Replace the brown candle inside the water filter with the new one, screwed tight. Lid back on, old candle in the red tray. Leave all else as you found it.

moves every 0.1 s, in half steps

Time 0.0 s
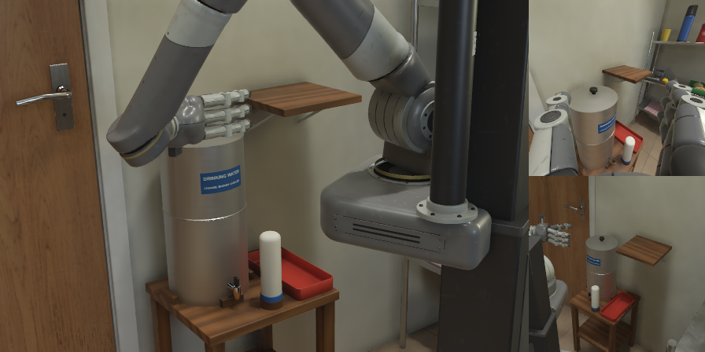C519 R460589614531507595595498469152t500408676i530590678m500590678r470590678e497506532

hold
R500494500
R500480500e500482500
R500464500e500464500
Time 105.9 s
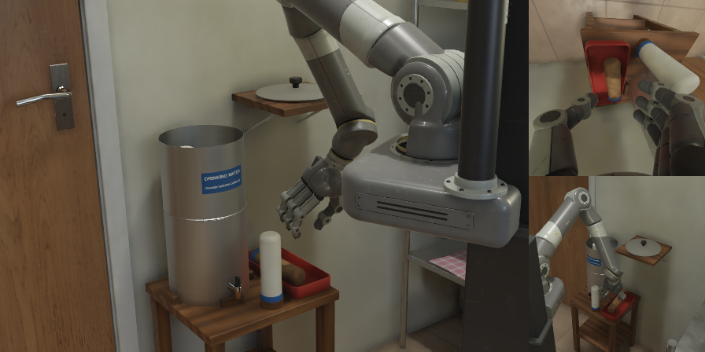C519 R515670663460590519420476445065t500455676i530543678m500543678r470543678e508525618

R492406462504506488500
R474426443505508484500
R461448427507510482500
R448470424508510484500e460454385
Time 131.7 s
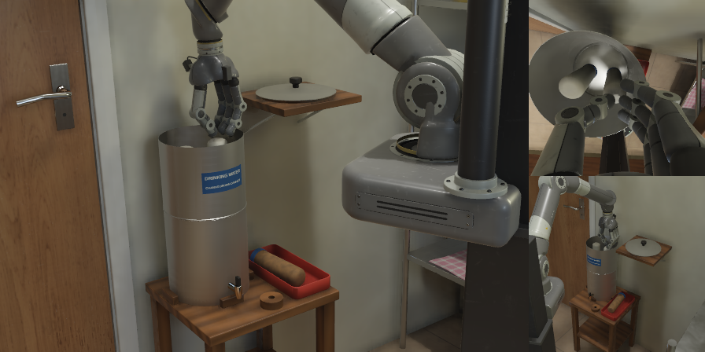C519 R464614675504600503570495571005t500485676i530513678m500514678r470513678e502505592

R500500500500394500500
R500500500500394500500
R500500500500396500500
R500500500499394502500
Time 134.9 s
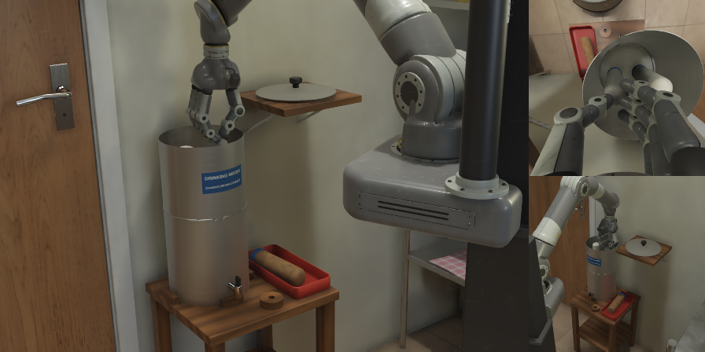C519 R463617675496600499407496464006t500483676i530513678m500513677r470513678e524502611

R500526500500604500500
R499526502497604500500t500502500m500501502
R499526502497602500500
R499526502500602500500t500503500m500502503
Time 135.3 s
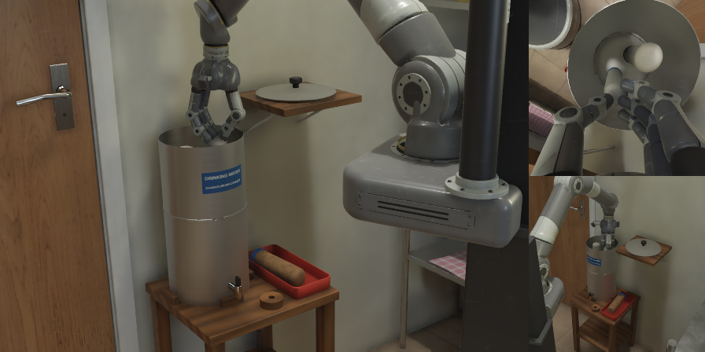C519 R463617675496600502409496540006t500482676i530513678m500512677r470513678e519501606

R499528502500604500500m500503503
R499528502500606500500t500504500
R499528502500608500500t500505499m500505503
R500528500500608500500
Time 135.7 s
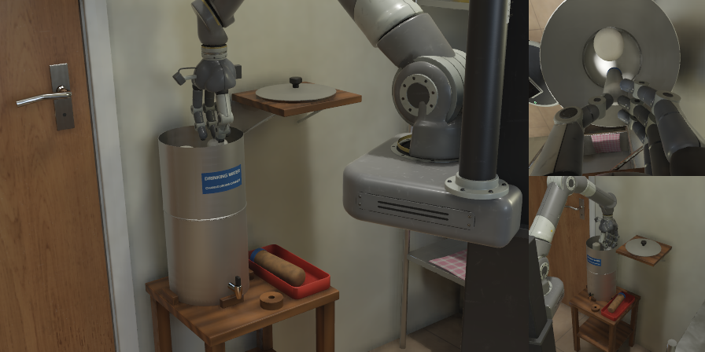C519 R464617675499600504467496594006t500482677i530513678m500511678r470513678e512501600

R499528502500606500500t500506499m500506503
R499528502500608500500
R499528502501608498500t500507498m500507503
R500528503501608498500
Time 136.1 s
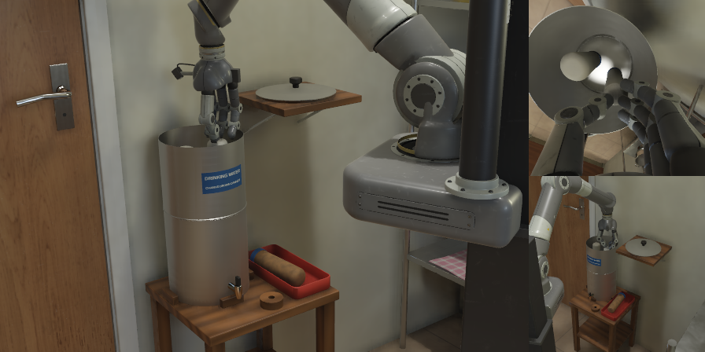C519 R464617674502600504546496589006t500483677i530513678m500512678r470513678e505504595

R499528504501608498500t500507498m500507503
R501528506500608500500m500507503e454534483
R501528506500608500500t500507498
R502528504500608497500
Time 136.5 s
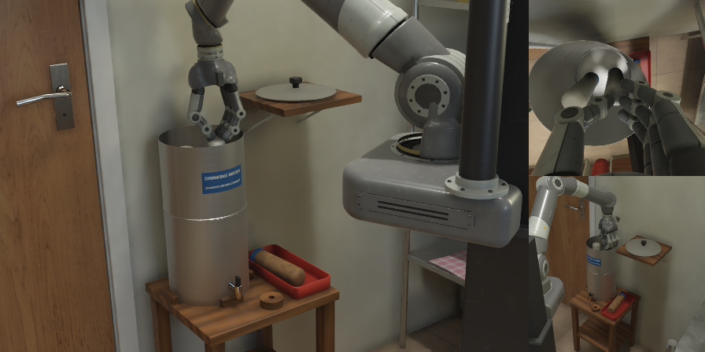C519 R463617674503600501596497527006t500484676i530513678m500514677r470513678e497509591

R503528505500608497500m500506504
R505528504501606498500m500506504
R505528504501592498500
R505526504498572499500
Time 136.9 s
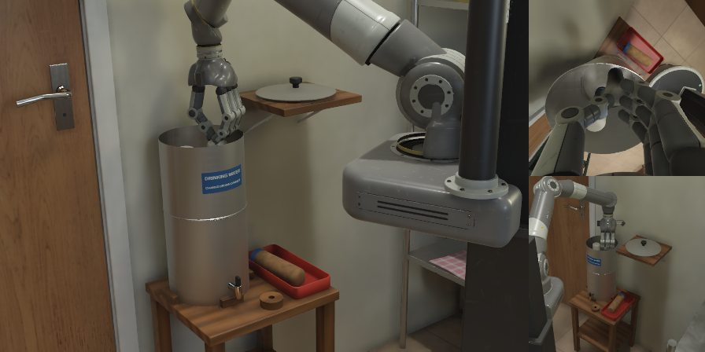C519 R463617674503600499589496455006t500485676i530513678m500514677r470513678e491514588

R506514502498546499500
R506496502
R504486501501490498500t500505498m500506504
R503486500500464500500t500503498m500502501
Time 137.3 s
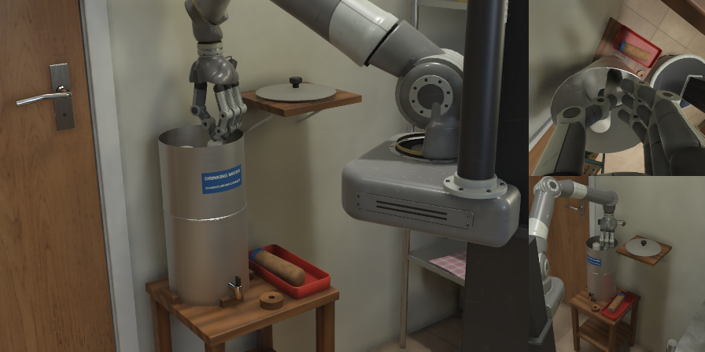C519 R464615675504600498587496450007t500489675i530513678m500519681r470513678e490515587

R501492498500436500500t500497500m500496498
R502498501500410500500t500495501m500495497
R502498501500398500500
R500498500500396500500t500497501m500498499
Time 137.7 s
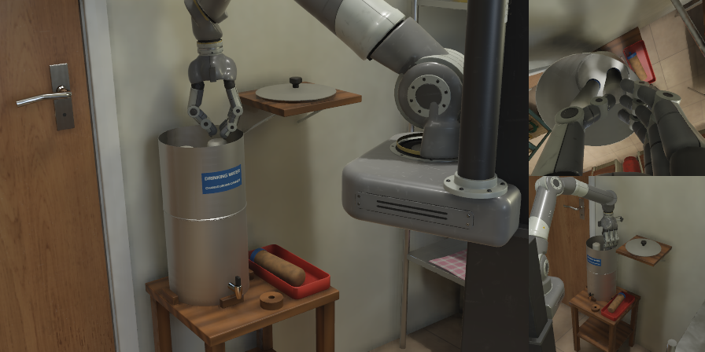C519 R464614675505600501598495517006t500485675i530513678m500515679r470513678e495510589

R500500500500394500500
R499500502500394500500
R499500502500394500500
R500500500500394500500
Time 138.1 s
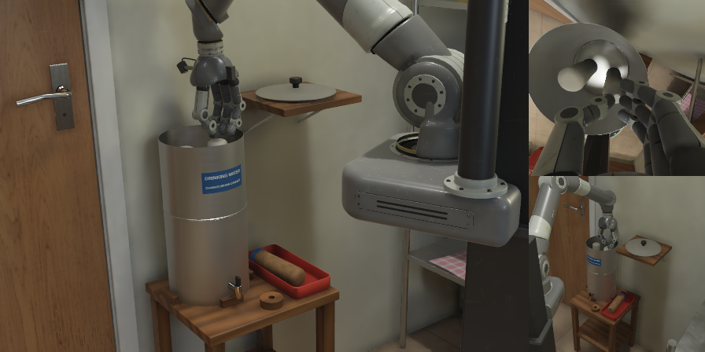C519 R464614675503600504554495584006t500485675i530513678m500514678r470513678e502504592

R500500500500394500500
R500500500499394502500
R500500500499396502500
R500500500500394500500
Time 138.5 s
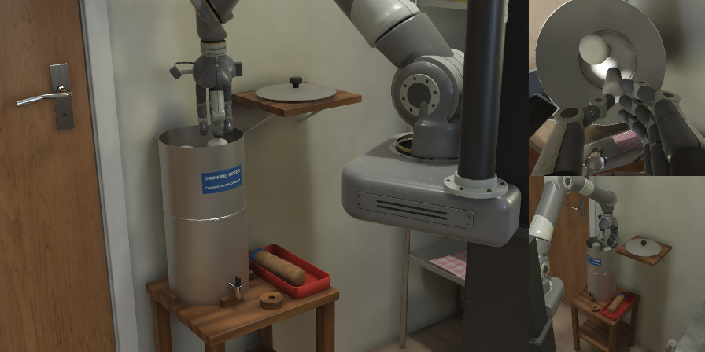C519 R463614675499600504475495597006t500485675i530513678m500514678r470513678e510500597

R498500499500396500500
R500500500500398500500
R500500500500400500500
R500500500500400500500
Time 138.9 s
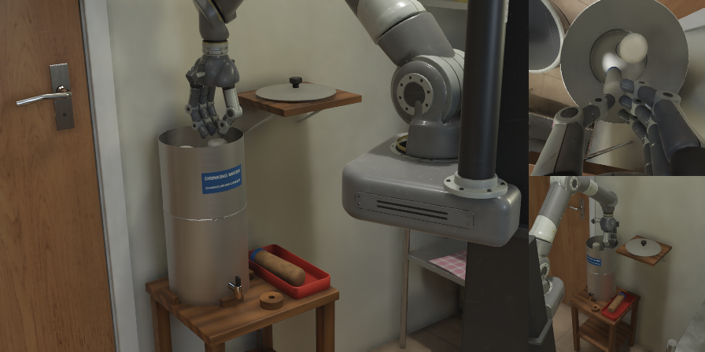C519 R463614675496600503419495558006t500485675i530513678m500514678r470513678e517499602

R500500500500398500500
R500500500498398499500
R501500498498400499500
R498500499500400500500
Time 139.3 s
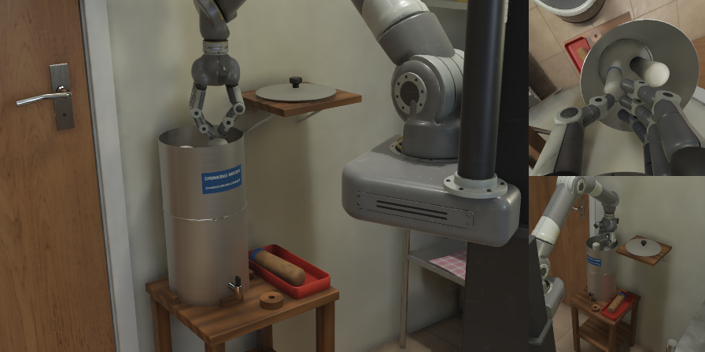C519 R463614675496600499403496475006t500485675i530513678m500514678r470513678e522500608

R500500500500400500500
R501502498500400500500
R500502500500404500500
R500500500500422500500
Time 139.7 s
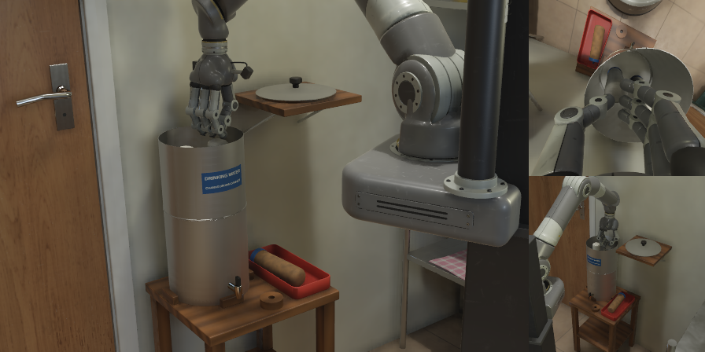C519 R463614675498600497446496416006t500485675i530513678m500514678r470513678e527502613

R500500500500444500500
R501500498498470499500
hold
hold
R500502500
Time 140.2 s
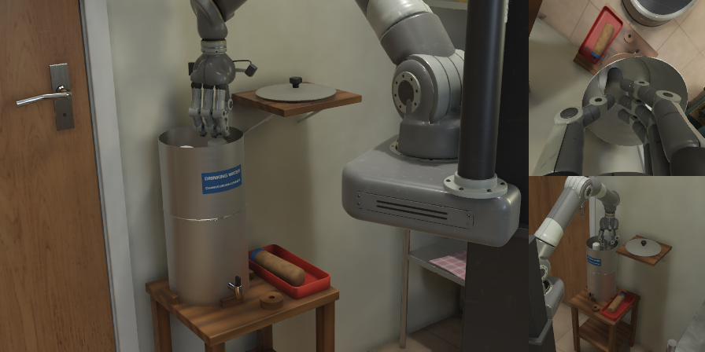C519 R463614675499600496463496407006t500485675i530513678m500514678r470513678e528503614

R500510500
R500520500
R500526500
R500526500502504501500
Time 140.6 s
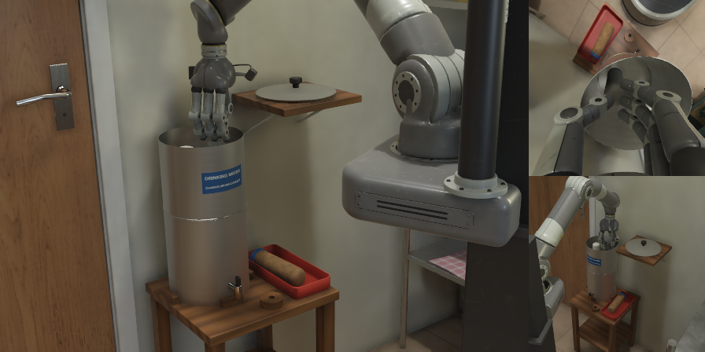C519 R463617675499600496463496407006t500484675i530513678m500514678r470513678e527504615

R500528500500524500500
R500528500498546499500t500500501
R500526500498572499500m500499501
R499526502498594499500
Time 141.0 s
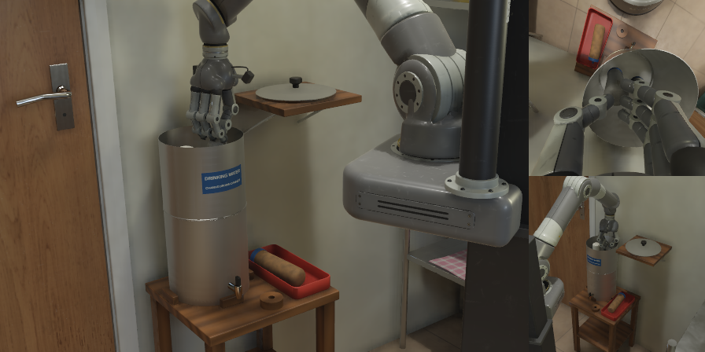C519 R463617675497600497441496419007t500484675i530513678m500514677r470513678e526503613

R499526502498602499500
R499526502500602500500
R499526502500602500500t500502500m500498502
R499526502500602500500m500499502
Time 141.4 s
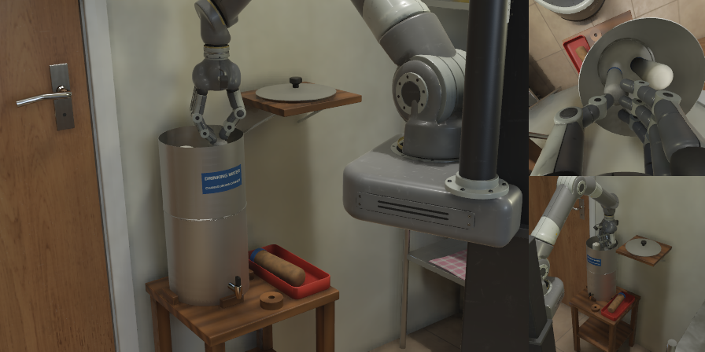C519 R463617675496600500400496492007t500483676i530513678m500513677r470513678e521501608

R499526502500604500500
R500528503499608502500t500503500
R500528503499608502500t500504500
R500528503498608499500m500501502
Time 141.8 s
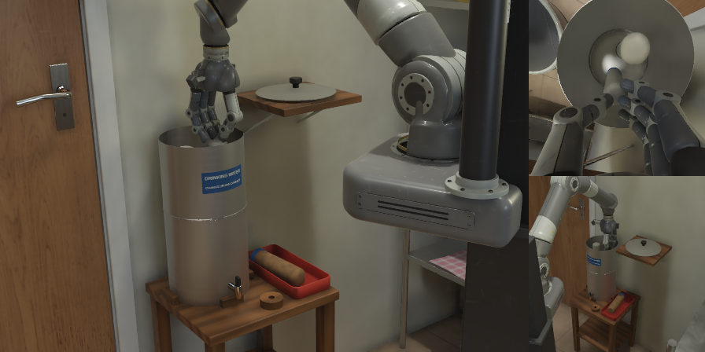C519 R463617675496600503426495567007t500482676i530513678m500512678r470513678e515500603

R500528503498608499500t500505499
R500528503501606498500t500506499m500502502
R499528502501606498500
R499528502501608498500m500503502e453524475
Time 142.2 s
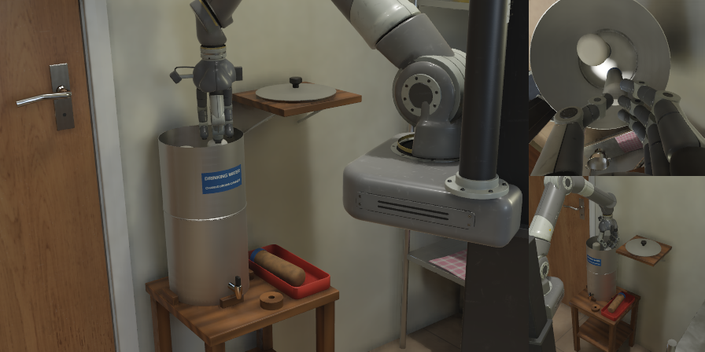C519 R464617675500600504498496600007t500482677i530513678m500512678r470513678e508503597

R500528503500608500500t500507498e453526475
R500528503501608498500m500503502e457528480
R500528503501608498500t500508498m500503502e458530481
R500528503501608498500m500504502e459532484
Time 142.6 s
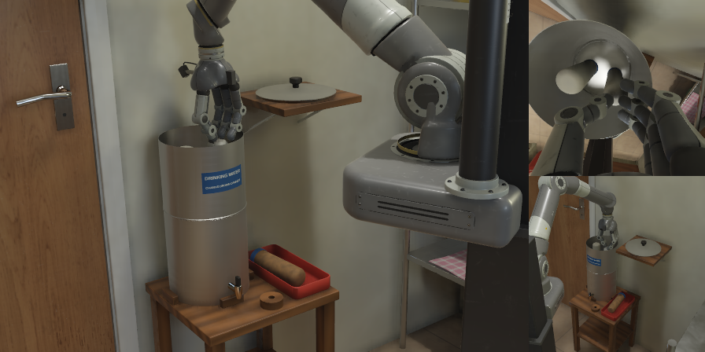C519 R464617675503600503572496569007t500483677i530513678m500513678r470513678e500507592

R500528503501608498500t500508497
R502528504501608498500
R502528504500608497500t500507497
R503528503500608497500
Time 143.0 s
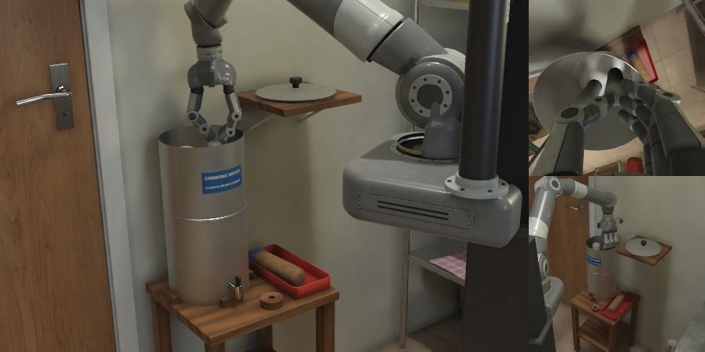C519 R463617674504600500600496495007t500484676i530513678m500514677r470513678e492513589

R505528504500592500500
R506526502500568500500m500501503
R504512501500540497500
R504494501500516497500
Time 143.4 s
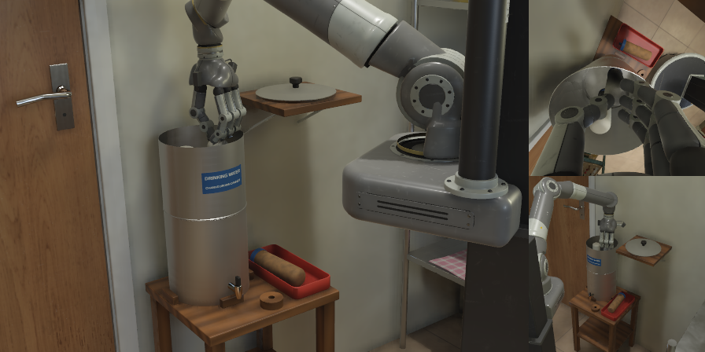C519 R463617675504600497584496445006t500485676i530513678m500514678r470513678e488517587

R504486501500488500500
R504486501502462501500t500502499m500500501
R500492500500434500500t500497501m500498498
R500498500500410500500t500495502
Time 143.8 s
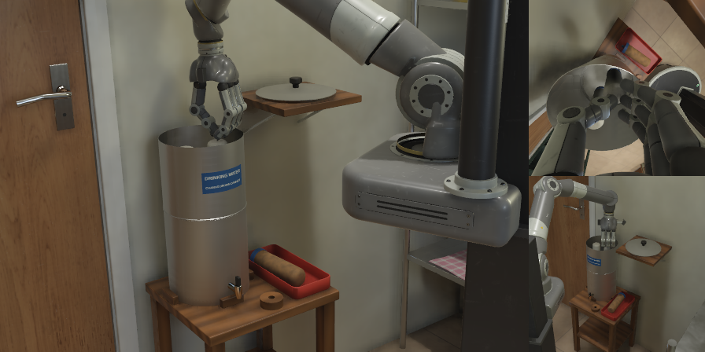C519 R464615675504600498595495470002t500489674i530513678m500515680r470513678e491513588

R499500502500396500500
R502500501500394500500
R500500500500394500500
R500498500500394500500
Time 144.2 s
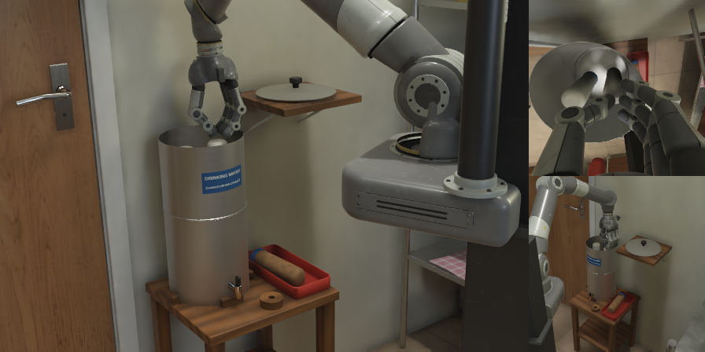C519 R464615675504600502587495548005t500485676i530513678m500513678r470513678e498507590

R500498500500394500500t500499500
R500500500500394500500
R499500502499396502500
R500500500499394502500
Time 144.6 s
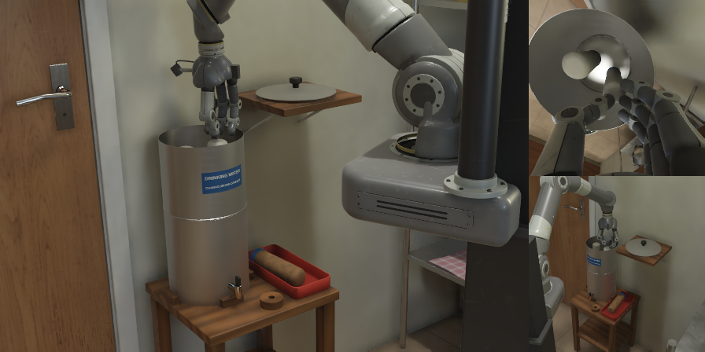C519 R464614675501600504524496597006t500484676i530513678m500513678r470513678e506502594

R500500500500394500500
R498500499500396500500
R498500499500394500500
R500502500500394500500
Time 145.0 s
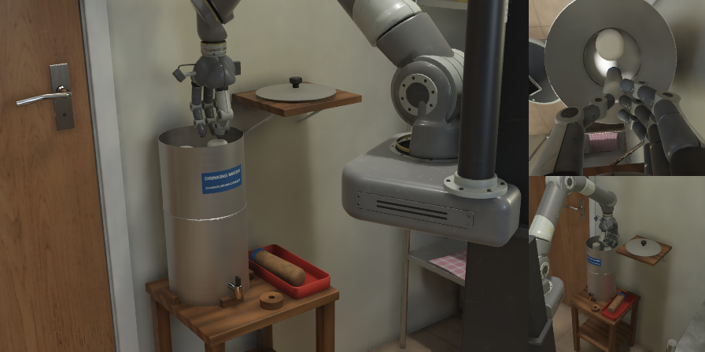C519 R463615675498600504445496583006t500484676i530513678m500513678r470513678e513500599

R500500500499396502500
R500500500499398502500
R500500500500400500500
R500500500500400500500
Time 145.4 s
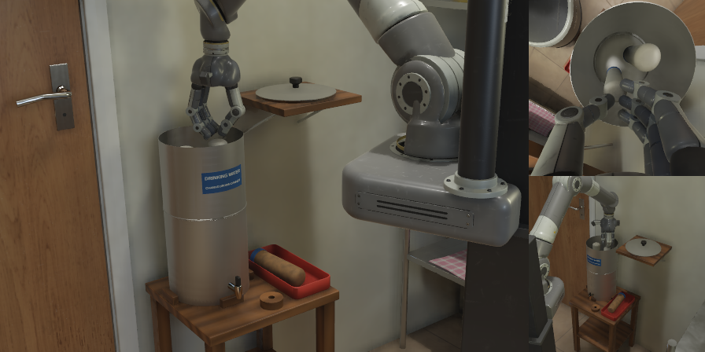C519 R463615675496600501402495520006t500484676i530513678m500513678r470513678e520499605

R500500500500398500500
R500500500500400500500
R501500498500400500500
R501502498498400499500
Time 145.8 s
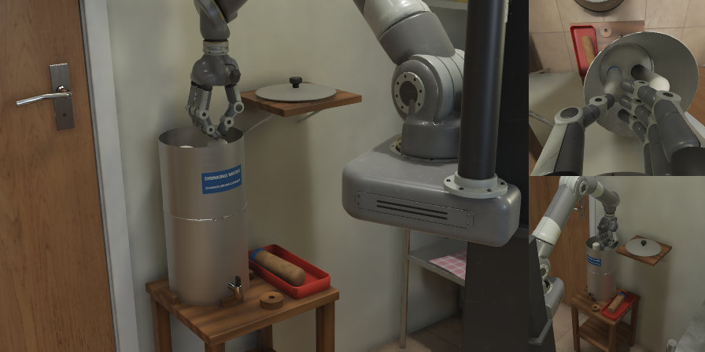C519 R463614675496600498417496444006t500484676i530513678m500513678r470513678e525501610

R500502500498408499500
R500500500500426500500
R500500500500450500500
R501500498500476500500
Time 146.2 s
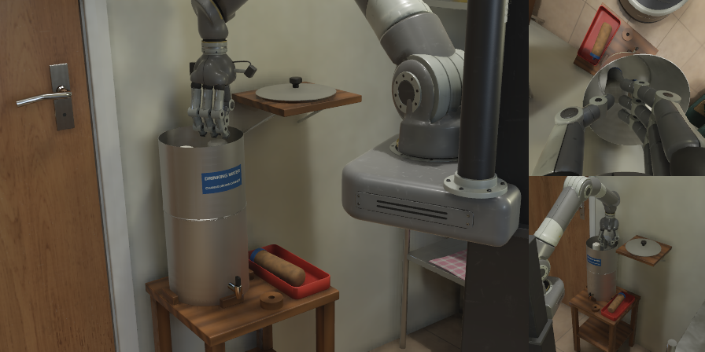C519 R463614675498600496460496408006t500484676i530513678m500514678r470513678e527503614

hold
hold
R500510500
R500520500
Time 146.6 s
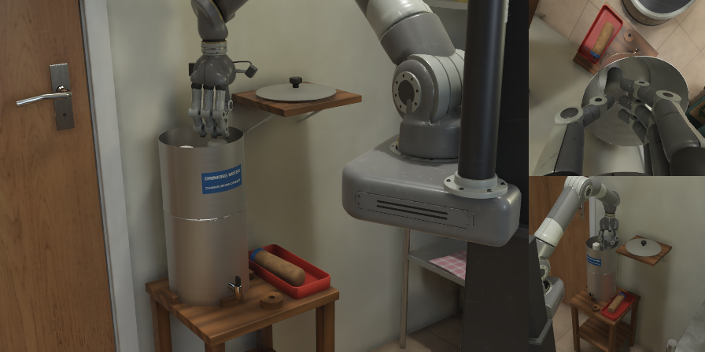C519 R463615675498600496463496407006t500484676i530513678m500514678r470513678e527503614

R500528500
R500526500500504500500
R500528500500522500500
R500526500498546499500
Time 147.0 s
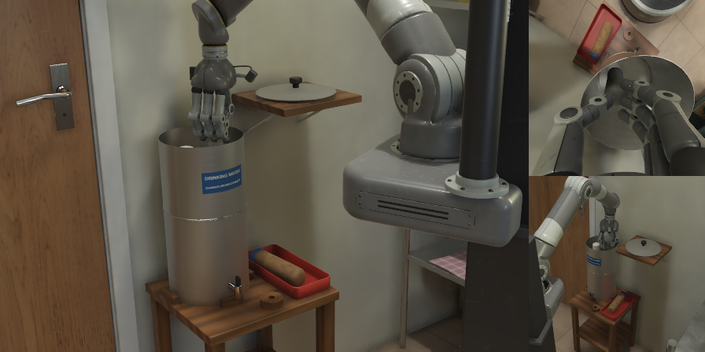C519 R463617675498600497456496410007t500484676i530513678m500514677r470513678e526504615

R500526500498576499500
R497526500500598500500
R497526500500606500500
R499526502498608499500m500499502
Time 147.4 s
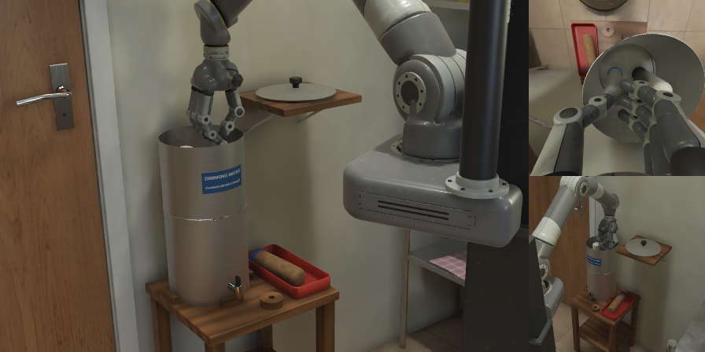C519 R463617675496600499410496458007t500483676i530513678m500514677r470513678e523502610

R499526502497608500500t500502501e468502476
R499526502500608500500
R499528502500608500500
R499528504500606500500t500503500m500500502
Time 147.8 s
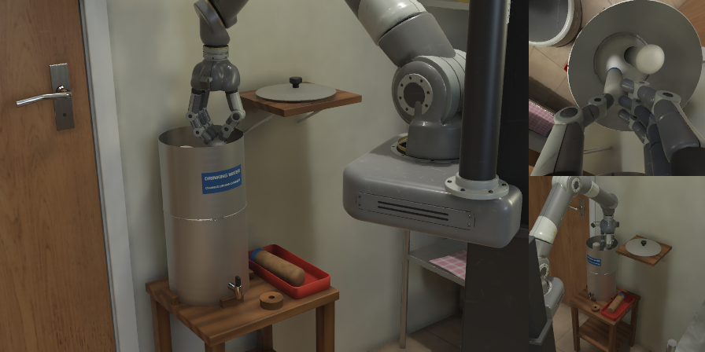C519 R463617675496600502407496538007t500483676i530513678m500513678r470513678e517501604

R499528504500606500500
R500528503500608500500t500504500m500501502
R500528503500608500500t500505499
R500528503500608500500m500502502
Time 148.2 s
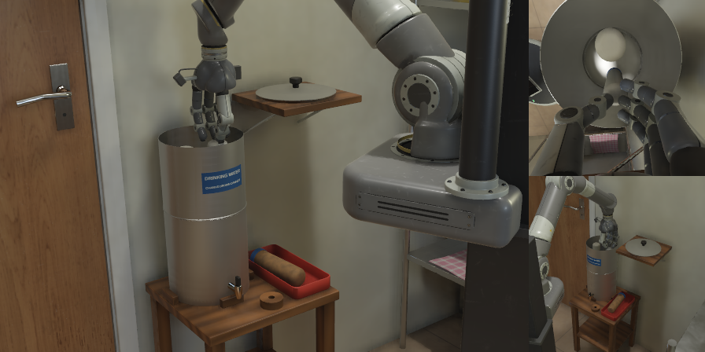C519 R463617675498600504464496593006t500482677i530513678m500512678r470513678e510502598

R500530503501608498500
R500530503501608498500t500506498m500503501
R500530503501608498500
R500530503501608498500t500507498
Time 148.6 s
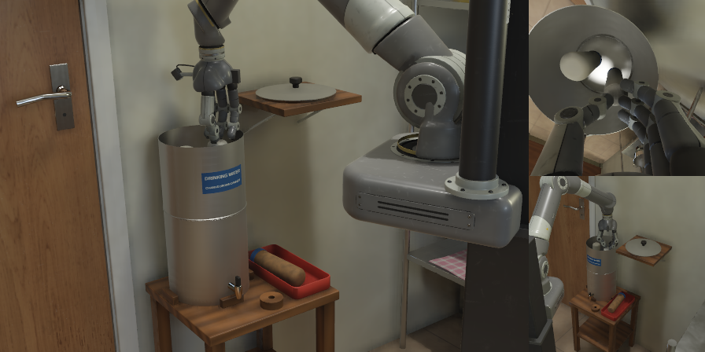C519 R463617675502600503544496590007t500483676i530513678m500513678r470513678e502505594

R500528503501608498500m500503502
R503528503501608498500
R504526501501608498500t500507498
R506526499498610499500m500504503
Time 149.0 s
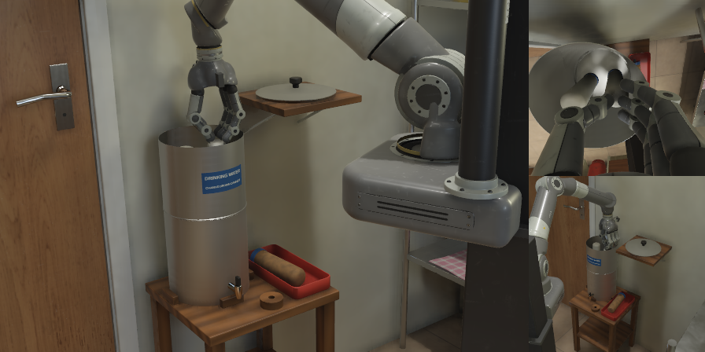C519 R463617675503600502595496530005t500484676i530513678m500512677r470513678e495511590

R506526499498610499500m500505504
R505526497498606499500t500506498
R505526497498586499500i500503501m500507504
R505524497497562497500
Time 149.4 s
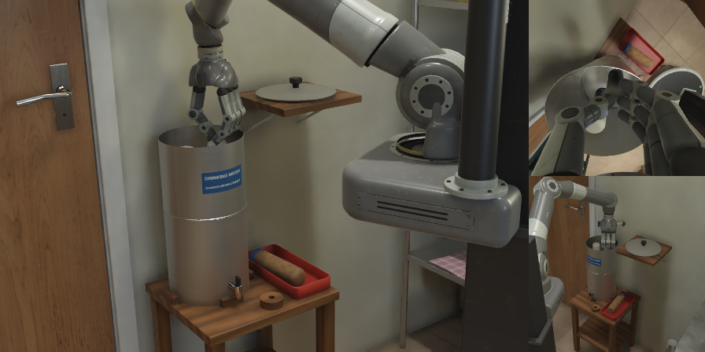C519 R463617675503600499590497457002t500485676i530512678m500510676r470513678e489516587

R504506495497534497500i500503501m500509505
R504488495498510499500m500510505
R504482498498486499500i500501500
R503482500500464500500t500500499i500499500m500502501
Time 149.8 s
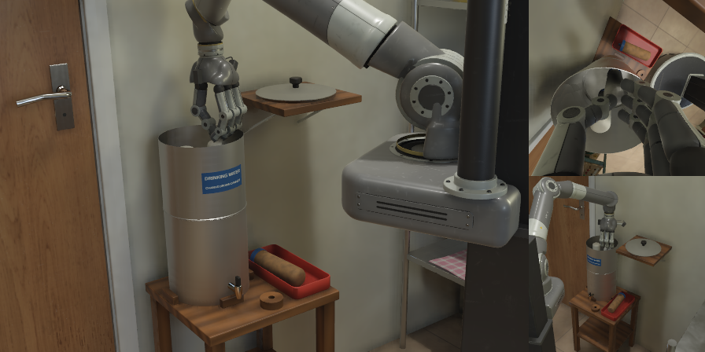C519 R464615675504600498586496449006t500489675i530514678m500518681r470513678e489516587

R499480502500440500500t500496501i500499500m500496498
R500476500500418500500m500495497
R500476500500408500500m500496497
R500482500500404500500t500498501
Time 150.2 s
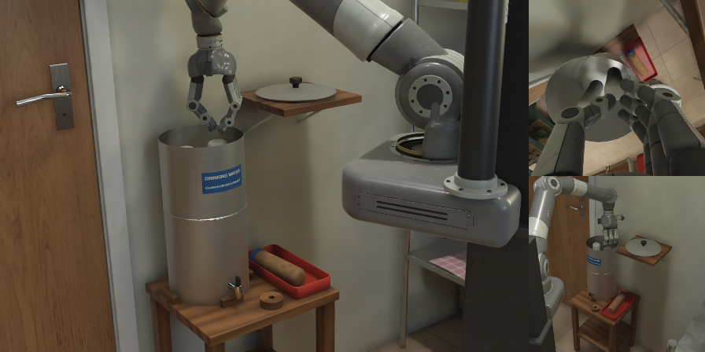C519 R464610675504600500600496504005t500486675i530513678m500514679r470513678e495510588

R500488500500400500500
R500494500500400500500
R500498500500402500500t500499500
R500498500500402500500
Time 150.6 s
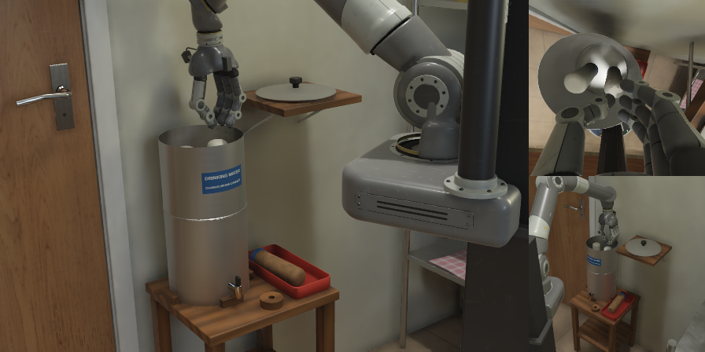C519 R464609675503600503569495572005t500485676i530513678m500514678r470513678e502504590

R500500500500402500500
R500500500500402500500
R497502497501402493500
R494504492504404485500
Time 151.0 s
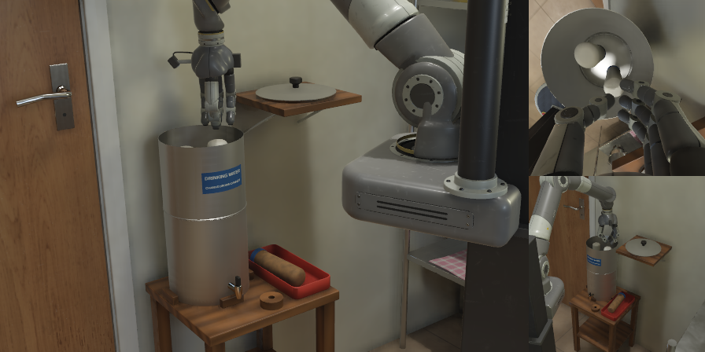C519 R464609675502600505500495600006t500484676i530513678m500514678r470513678e508500593

R487506484509406476500
R486508479514410467500e474500463
R486510476520418462500
R486510476522426464500
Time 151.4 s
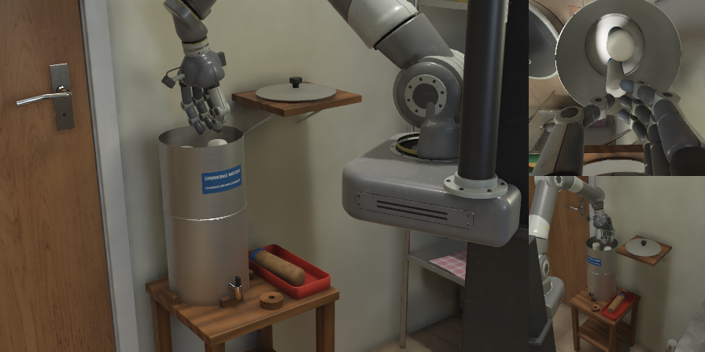C519 R461611671516596522435494575006t500484676i530513678m500514678r470513678e504499586

R490506481516446471500
R494504488511466480500
R497504495506484489500
hold
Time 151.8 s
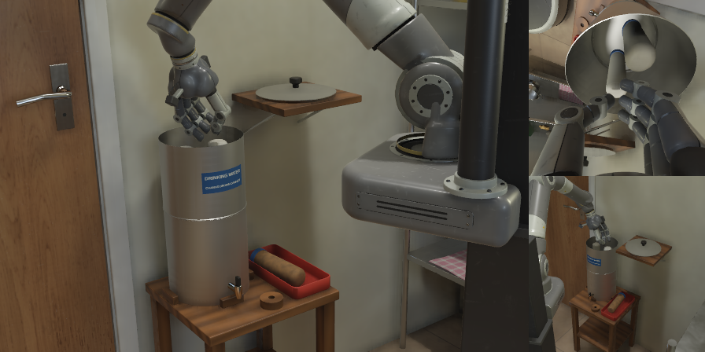C519 R459611669522591536415500552006t500484676i530513678m500514678r470513678e501499580

hold
R500502500500500500500
hold
R501500498t500487500i500506499m500507499r500507500
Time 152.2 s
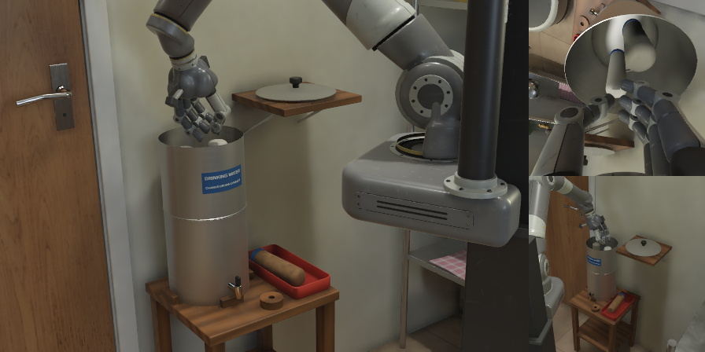C519 R459612669522591536415500552006t500484676i530513678m500514678r470513678e500499580

hold
Rt500486500i500507499m500507500r500508500
Rt500485500i500509500m500509500r500509500
Rt500484500i500510501m500510501r500509500
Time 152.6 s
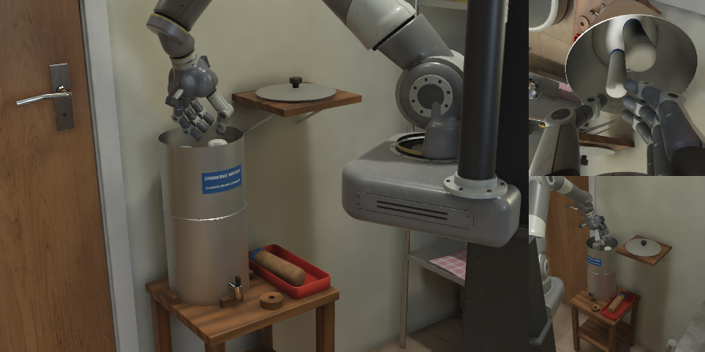C519 R460612669522591536415500552028t500470676i530520677m500521677r470522678e501499580

Rm500510501
Rm500511501
Rm500510500
Rm500510500
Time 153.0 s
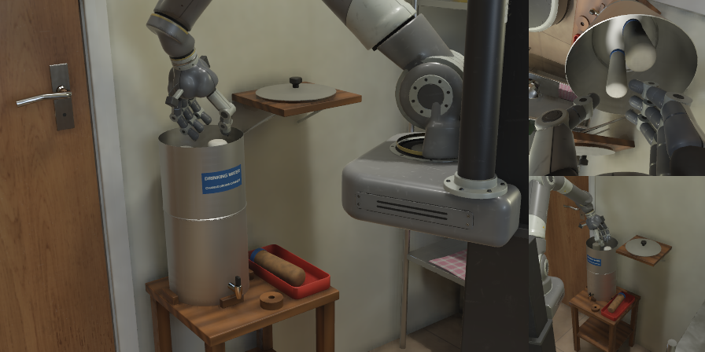C519 R460612669522591536415500552053t500458676i530528678m500534678r470528678e501499580

hold
hold
hold
R505514507
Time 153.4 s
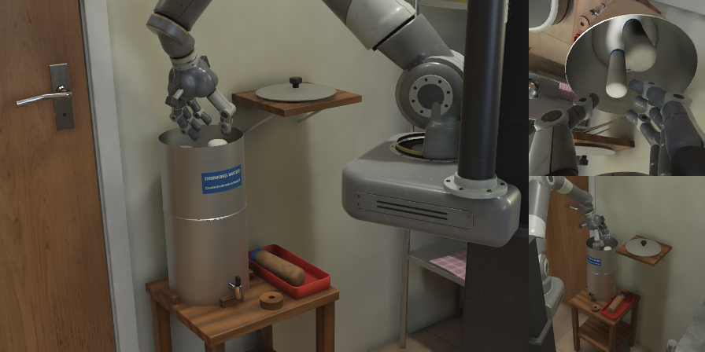C519 R460612669522591536415500552059t500458676i530528678m500540678r470528678e501499580

R508530512
R510538516
R510540516
R509536515
